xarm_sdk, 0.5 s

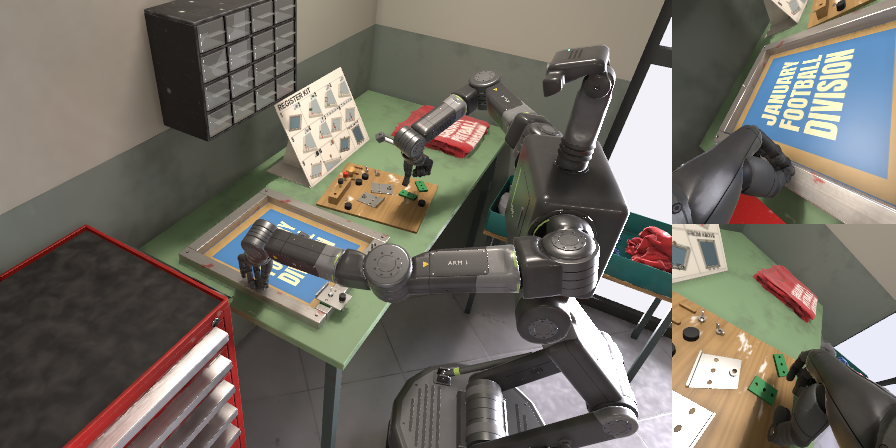R 318 -429 82, 0 1 -100, -36 -93 -1, 23, tips 16 20 106, 16 74 107, 6 44 75, -10 40 66, -21 39 60. L 653 94 40, -7 15 -99, -49 85 16, 0, tips 12 -44 123, 21 -45 123, 5 -49 124, -12 -51 122, -28 -88 110. Base. Camera 336 986 975, 12 -78 -61, -98 -19 5
right.set_servo_cartesian([318.1, -428.8, 81.8, -179.5, 0.1, -21.1])
right.set_gripper_position(208)
right.move_thumb(16.4, 20.3, 106.2)
right.move_index(16.4, 73.8, 107.5)
right.move_middle(6.3, 43.6, 74.7)
right.move_ring(-9.6, 40.2, 66.1)
right.move_little(-21.3, 38.9, 59.6)
left.set_servo_cartesian([653.2, 94.0, 39.8, 170.6, 0.8, -150.2])
left.set_gripper_position(0)
left.move_thumb(12.4, -44.1, 122.7)
left.move_index(20.9, -44.6, 123.2)
left.move_middle(5.3, -48.5, 123.7)
left.move_ring(-12.1, -50.7, 121.7)
left.move_little(-27.6, -88.0, 109.6)
base.move(0.0, 0.0, 0.0)

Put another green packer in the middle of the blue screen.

right.set_servo_cartesian([315.3, -444.9, 54.6, -180.0, 0.0, -24.1])
right.set_gripper_position(205)
right.move_thumb(16.3, 20.2, 106.2)
right.move_index(16.4, 73.8, 106.8)
right.move_middle(6.3, 43.6, 74.8)
right.move_ring(-9.7, 40.3, 66.8)
right.move_little(-21.2, 38.9, 59.5)
left.set_servo_cartesian([649.1, 99.0, 21.3, 169.9, 0.1, -150.1])
left.set_gripper_position(5)
left.move_thumb(21.1, -82.4, 98.2)
left.move_index(18.6, -26.5, 112.1)
left.move_middle(4.9, -38.3, 118.3)
left.move_ring(-12.2, -51.2, 121.8)
left.move_little(-27.5, -87.5, 110.1)
